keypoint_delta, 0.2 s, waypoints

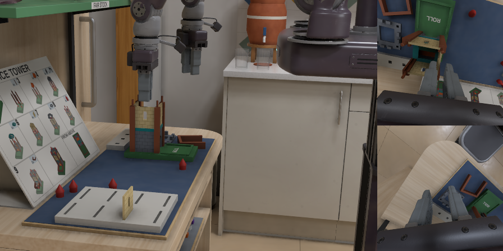R 12 259 1717, -1 100 0, 63 1 -78, 32. L -107 288 1440, -1 100 0, -13 0 -99, 16. Base. Camera 467, 1 25 97, 100 -2 0

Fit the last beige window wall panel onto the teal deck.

L500493480503499499498500500 B500500500
